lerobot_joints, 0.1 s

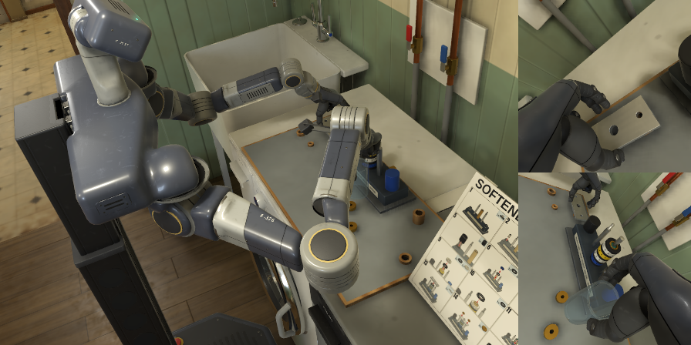R joints 49 87 -79 99 88 -64 1, 505 -116 1040, 0 0 -100, 66 75 0, 51, tips 15 13 124, 24 79 125, 7 79 125, -9 41 57, -21 40 52. L joints 41 55 -62 77 34 -70 22, 629 247 905, 0 0 -100, -100 -1 0, 62, tips 15 -8 124, 24 -85 126, 7 -85 126, -10 -40 66, -21 -39 60. Torso joints 589. Base. Camera 44 -940 1839, 20 74 -64, 92 -37 -15
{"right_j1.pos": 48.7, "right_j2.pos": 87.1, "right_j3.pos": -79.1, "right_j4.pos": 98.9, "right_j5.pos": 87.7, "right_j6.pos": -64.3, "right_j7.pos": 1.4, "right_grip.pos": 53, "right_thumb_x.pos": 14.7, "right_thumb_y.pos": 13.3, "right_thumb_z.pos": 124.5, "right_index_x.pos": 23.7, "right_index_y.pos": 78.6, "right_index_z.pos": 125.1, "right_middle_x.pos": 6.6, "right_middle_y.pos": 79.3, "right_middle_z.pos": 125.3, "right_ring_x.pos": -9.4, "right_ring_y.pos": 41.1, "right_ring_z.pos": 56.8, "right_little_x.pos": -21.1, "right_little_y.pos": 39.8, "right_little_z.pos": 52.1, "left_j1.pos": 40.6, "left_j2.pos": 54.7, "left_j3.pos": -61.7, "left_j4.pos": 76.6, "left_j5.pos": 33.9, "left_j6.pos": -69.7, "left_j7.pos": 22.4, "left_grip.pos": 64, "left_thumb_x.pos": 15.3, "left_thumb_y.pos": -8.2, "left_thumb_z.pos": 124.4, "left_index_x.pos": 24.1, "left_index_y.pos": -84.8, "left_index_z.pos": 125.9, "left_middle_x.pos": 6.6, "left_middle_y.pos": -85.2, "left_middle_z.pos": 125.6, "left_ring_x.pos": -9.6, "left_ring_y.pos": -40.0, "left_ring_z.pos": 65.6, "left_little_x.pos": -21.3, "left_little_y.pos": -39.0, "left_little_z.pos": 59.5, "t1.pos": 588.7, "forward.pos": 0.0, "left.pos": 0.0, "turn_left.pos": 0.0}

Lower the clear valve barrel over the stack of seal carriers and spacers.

{"right_j1.pos": 40.0, "right_j2.pos": 92.9, "right_j3.pos": -78.3, "right_j4.pos": 92.7, "right_j5.pos": 85.7, "right_j6.pos": -65.3, "right_j7.pos": 12.2, "right_grip.pos": 37, "right_thumb_x.pos": 15.2, "right_thumb_y.pos": 25.4, "right_thumb_z.pos": 123.4, "right_index_x.pos": 23.0, "right_index_y.pos": 72.3, "right_index_z.pos": 124.5, "right_middle_x.pos": 6.6, "right_middle_y.pos": 73.0, "right_middle_z.pos": 124.2, "right_ring_x.pos": -10.0, "right_ring_y.pos": 41.6, "right_ring_z.pos": 56.3, "right_little_x.pos": -21.1, "right_little_y.pos": 40.8, "right_little_z.pos": 51.3, "left_j1.pos": 40.6, "left_j2.pos": 54.4, "left_j3.pos": -61.6, "left_j4.pos": 76.5, "left_j5.pos": 33.7, "left_j6.pos": -69.5, "left_j7.pos": 22.3, "left_grip.pos": 64, "left_thumb_x.pos": 15.3, "left_thumb_y.pos": -7.7, "left_thumb_z.pos": 124.5, "left_index_x.pos": 24.1, "left_index_y.pos": -85.0, "left_index_z.pos": 125.9, "left_middle_x.pos": 6.5, "left_middle_y.pos": -85.4, "left_middle_z.pos": 125.7, "left_ring_x.pos": -9.7, "left_ring_y.pos": -39.9, "left_ring_z.pos": 65.6, "left_little_x.pos": -21.1, "left_little_y.pos": -39.1, "left_little_z.pos": 59.6, "t1.pos": 590.7, "forward.pos": 0.0, "left.pos": 0.0, "turn_left.pos": 0.0}
